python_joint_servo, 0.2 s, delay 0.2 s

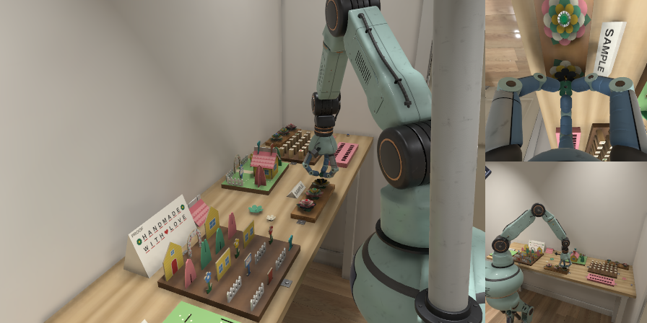R joints 55 39 104 11 32 -32, 270 -411 61, 1 -1 -100, 85 -52 1, 20, tips 0 -19 132, 15 8 132, -15 9 132. Torso joints 291. Base. Camera -25 724 616, 43 -81 -39, -89 -45 -5
arm.servo_j([0.954, 0.688, 1.822, 0.186, 0.561, -0.562])
arm.gripper.move(0.020)
arm.move_thumb(0.000, -0.019, 0.132)
arm.move_index(0.015, 0.008, 0.132)
arm.move_middle(-0.015, 0.009, 0.132)
torso.move(0.291)
base.move(0.000, 0.000, 0.000)

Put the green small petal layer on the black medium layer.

arm.servo_j([0.947, 0.713, 1.830, 0.196, 0.530, -0.567])
arm.gripper.move(0.016)
arm.move_thumb(0.000, -0.018, 0.132)
arm.move_index(0.013, 0.008, 0.131)
arm.move_middle(-0.012, 0.008, 0.131)
